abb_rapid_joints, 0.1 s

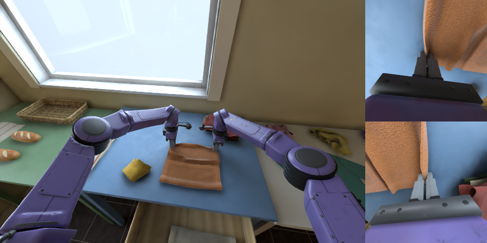R joints 90 11 70 51 77 92 -81, 621 -96 845, -5 0 -100, 100 2 -5, 8. L joints 98 17 56 60 92 83 -77, 613 142 845, -5 -1 -100, -100 -3 5, 8. Torso joints 729. Base. Head 9 41. Camera 131 13 1453, 74 11 -66, 15 -99 0
T_ROB_R: MoveAbsJ [89.9,11.1,70.2,51.0,77.3,91.6,-80.7], vmax, fine, tool0;
T_ROB_R: g_MoveTo 7.7;
T_ROB_L: MoveAbsJ [98.0,16.7,56.3,59.7,92.4,82.8,-76.9], vmax, fine, tool0;
T_ROB_L: g_MoveTo 7.6;
Set_torso [729.0];
Set_base [0.0,0.0,0.0];
Set_head [8.6,41.3];

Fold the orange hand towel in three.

T_ROB_R: MoveAbsJ [89.5,11.1,70.1,51.2,77.4,91.4,-80.6], vmax, fine, tool0;
T_ROB_R: g_MoveTo 7.5;
T_ROB_L: MoveAbsJ [97.5,16.5,56.2,59.5,92.4,82.7,-76.9], vmax, fine, tool0;
T_ROB_L: g_MoveTo 7.0;
